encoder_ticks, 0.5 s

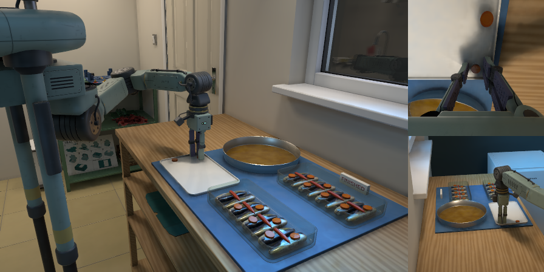R joints -43 99 79 126 -103 -94 -70, 578 -134 33, 0 0 -100, 25 97 0, 30. Torso joints 617. Base. Camera -75 -880 451, 63 70 -34, 74 -67 0
1555,3169,2943,3485,871,978,1256,30,617,0,0,2048

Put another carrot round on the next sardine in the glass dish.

1555,3170,2941,3484,869,977,1256,18,618,0,0,2048
